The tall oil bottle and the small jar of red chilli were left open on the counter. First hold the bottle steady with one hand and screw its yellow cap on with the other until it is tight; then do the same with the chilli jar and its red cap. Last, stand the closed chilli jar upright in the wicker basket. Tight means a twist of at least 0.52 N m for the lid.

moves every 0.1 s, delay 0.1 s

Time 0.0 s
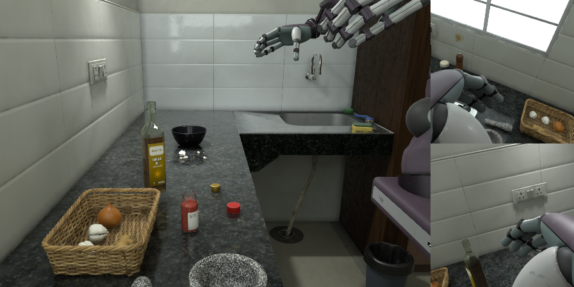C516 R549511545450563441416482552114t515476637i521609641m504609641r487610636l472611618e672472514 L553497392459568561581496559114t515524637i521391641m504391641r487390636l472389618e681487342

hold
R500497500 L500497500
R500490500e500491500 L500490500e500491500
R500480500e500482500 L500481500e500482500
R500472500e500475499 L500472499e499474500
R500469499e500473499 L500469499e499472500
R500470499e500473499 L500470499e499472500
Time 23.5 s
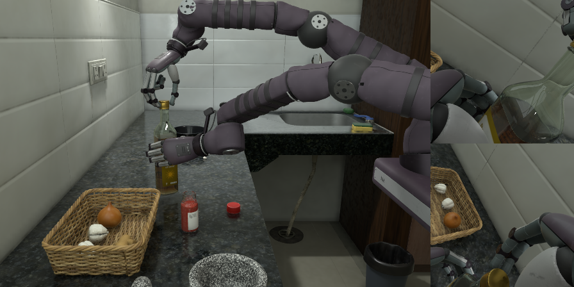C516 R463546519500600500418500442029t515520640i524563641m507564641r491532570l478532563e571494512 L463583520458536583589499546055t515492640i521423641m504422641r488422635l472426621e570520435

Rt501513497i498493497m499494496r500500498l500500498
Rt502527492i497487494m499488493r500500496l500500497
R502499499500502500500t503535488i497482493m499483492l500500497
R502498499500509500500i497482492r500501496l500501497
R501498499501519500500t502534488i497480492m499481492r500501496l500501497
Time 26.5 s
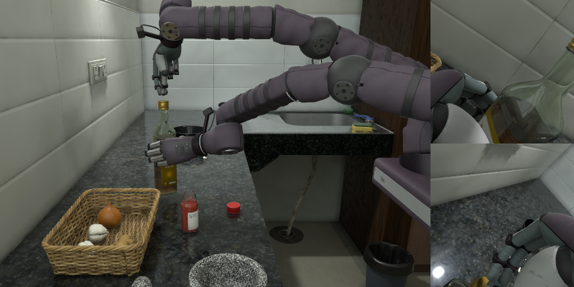C516 R462538520500600500463500593000t516535638i523550639m506550639r491534561l477534555e564500479 L462582520458536583589499546055t515492640i521422641m504422641r487421636l472426620e570521435

Ri500502501r500500503l500500502
hold
L502497498500500500500
hold
hold
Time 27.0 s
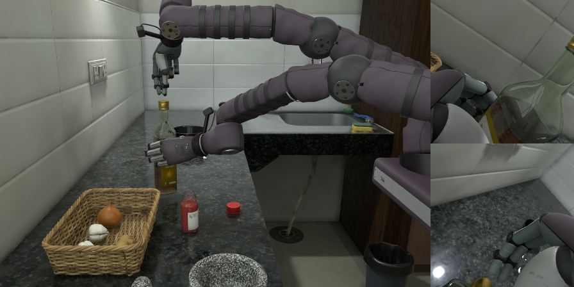C516 R462538519500600500463500593013t515528639i524556641m507556640r491532571l478531563e564500479 L462582520458536583589500546055t515492640i520422641m504422641r487421636l472427620e570520435

hold
hold
R502498499500491500500t500491500i500509499m500508500
R503499498500480500500t500484500i500516499m500516500
R504498497500469501500i500514500
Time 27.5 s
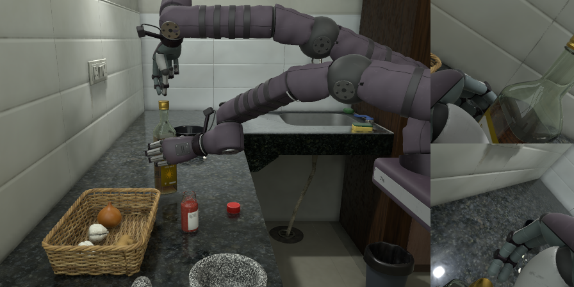C516 R462538519501600500461500592017t515526639i524558641m507558640r491532571l478531563e565499479 L462582520458536583589500546055t515492640i520422641m504422641r487422636l472427620e570520435

R504499497500462501500 L502498498
R503500497500457501500
R503501497500456501500
R502503497500459501500
R502504498500464501500 Lt503465492m501513496r501506499
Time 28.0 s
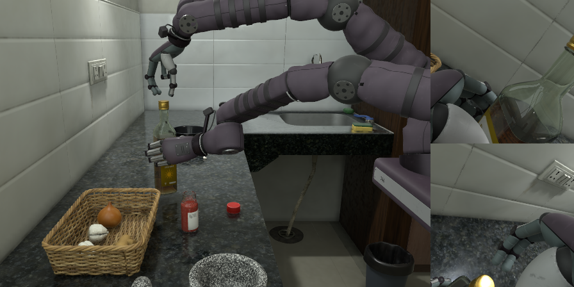C516 R463538519501600500419501559044t515512639i524572640m507572640r491532571l478531563e575482481 L462582520458536583589500545055t515492640i520422641m504422641r487421636l472427620e570520435

R502509498500472501500 L502498498
R502514499500480501500
R502516499
R501514499500495500500
R501511498
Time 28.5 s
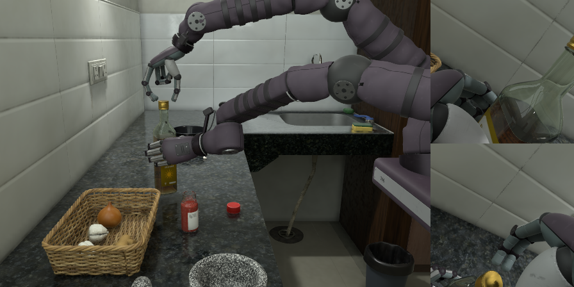C516 R463543519500600501403500524045t515512639i524572640m507572640r491532571l478531563e579478491 L462582520458536583589500546055t515492640i520422641m504422641r487422636l472427620e570520435

R502507498
R502503499
hold
hold
hold
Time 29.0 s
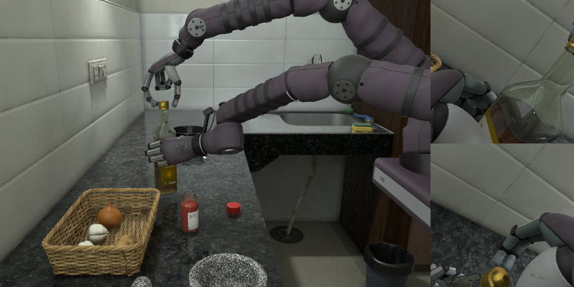C516 R463546519500600500403500523045t515512639i524572640m507572640r491532571l478531563e578478492 L462582520458536583589500546055t515492640i520422641m504422641r487422636l472427620e570520435

hold
R500498499t500512500i500488500m500488500
R499499499
Rt500511500i500488500m500488500
Rt500498500i500499499m500499499
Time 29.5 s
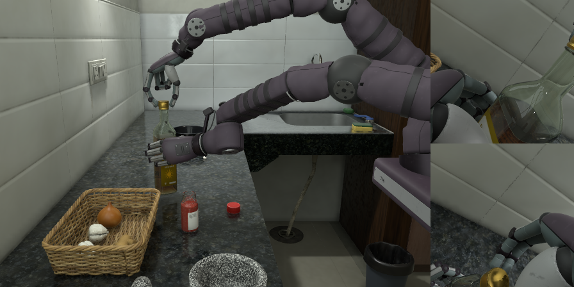C516 R463546519500600500403500523028t515521639i524563641m507563641r491532571l478531563e578479492 L462582520458536583589500546055t515492640i520422641m504422641r487422636l472427620e570520435

Rt501512497i499495497m499495497r500500498l500500498
R502499498t502527492i498489495m499489494r500500496l500500497
Rt503536488i497483494m499484493l500500497
R502498498500502500500t503533489r500500496l500501497
R502498499500508500500t503534488i497482493m499482492r500501496l500501497
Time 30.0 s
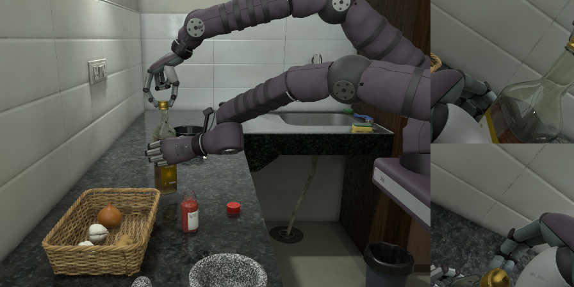C516 R463546519500600500403500523024t515522639i524561640m506562640r491532567l478532560e578479492 L462582520458536583589500546055t515492640i520422641m504422641r487422636l472427620e570520435

R501498499500514500500i497482493l500501497
R501498498500514500500r500501497l500501497
R501498498500513500500r500501497l500501497
R502498499500519500500
R502498500500527500500t508534488r500501497l500501497
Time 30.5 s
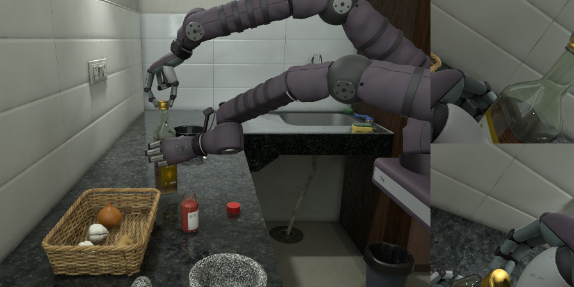C516 R462546518500600500407500537023t511523639i524560640m505562640r491534561l478533555e577480487 L462582520458536583589500545055t515492640i520422641m504422641r487422636l472427620e570520435

R502498498501532500500
R502498498501531500500t512534488i497484494m500480491r500501498l500501498
R502498499501527500500
R502498499500521500500t518534488r500502499l499501500 Li500520495m500513496l499501500
R502498499500514500500
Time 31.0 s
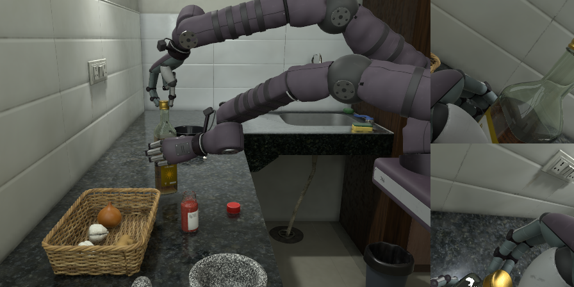C516 R462546518500600500428500569022t504524638i525557640m506564641r491535558l478535552e573486477 L462582521459536583590500545055t514492640i520423641m505422641r487421636l472427620e570520435

R502498499t520534488m499478490
hold
hold
Rt517534487
hold
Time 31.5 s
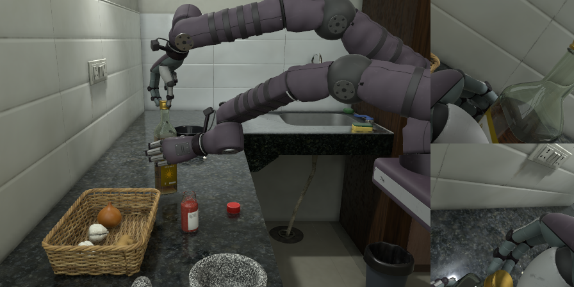C516 R462546518500600500436500577022t509524639i525557640m506564641r491537557l477535552e571489475 L462582521459536584590500544055t514492640i521423641m504422641r488421636l471427620e570520435

hold
hold
Rt514537487i496484494m500474489
Rt494522492i498489496m500480492 Lt506464492m500512497l501500500
Rt492511497i498487496m500491498
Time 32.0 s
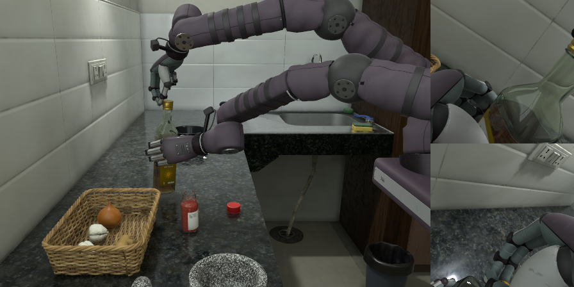C516 R462546519500600500437500577000t527545633i523552638m506549636r491537557l477535552e571489476 L462582520458536583589500545055t513493640i521424640m505422640r488421636l471427620e570520435

R502492498t491507498i498487496m500495499
R502477498t492502501i498489497m500497500 Li499518497
R503469498t492498502i499491498m500499501
R503474498t492497502i499493498m500501502
Rt492489503i501503500m500510504r500496509l501497507 Lt506464492i498520496r500507498
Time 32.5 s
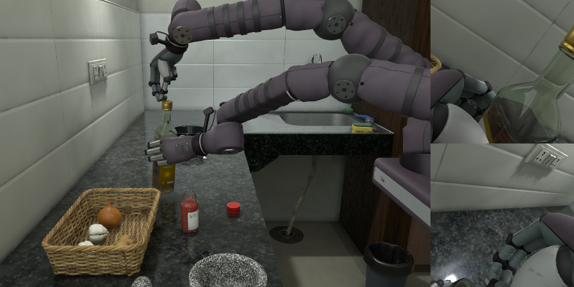C516 R462541519500600500437500578000t523541636i523551640m506544637r491537557l477535552e571489477 L462582520457536583589500546055t515492640i521423641m504422641r488421637l472427620e570520435

Rr500497509
hold
Rr500499505l500499505
hold
R502499499r500499503 L502497498500500500500t503465492i500521495
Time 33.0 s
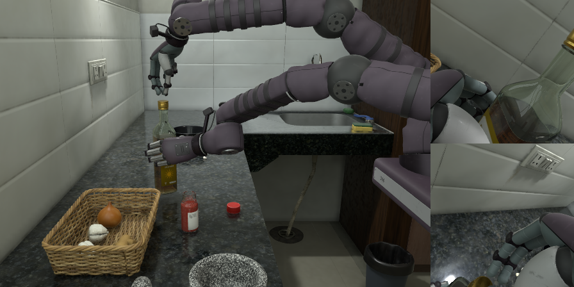C516 R463538519500600500437500578008t515531639i524554640m506554641r491533567l478532560e571488477 L462582520458536583589500546055t517492640i520422641m504422641r487422636l472427620e570520435

hold
hold
hold
hold
R502498500500491500500t500492500i500507500m500507500 L501498499499500500500
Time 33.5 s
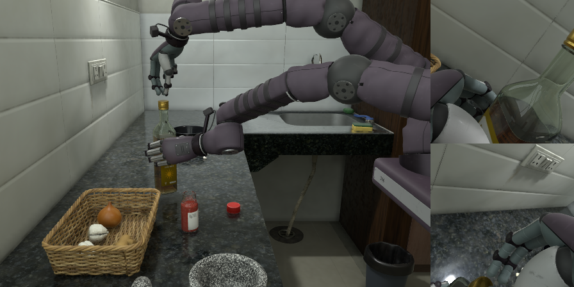C516 R463538519500600500437500578009t515530639i524554640m506554641r491532570l478532563e571488477 L462582520458536583589500545055t517492640i521422641m504422641r487422636l472427620e570520435

R501498501500481500500t500482500i500518500m500518500 L501498500
R501498502500470500500 L501499502498500499500
R502498503500463500500 L502499502498500499500
R501499503500459501500 L502500501498500499500t502465492r501506499
R501500504500458501500 L502500501498500500500
